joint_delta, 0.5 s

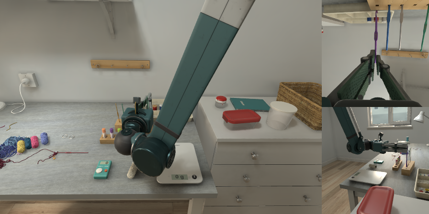R joints 73 58 161 -90 71 -90, 7 -926 189, -81 -58 0, 58 -81 1, 5. Torso joints 193. Camera 500 -370 560, -64 -60 -48, -69 72 1

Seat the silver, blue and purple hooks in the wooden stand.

R499507502500501495495
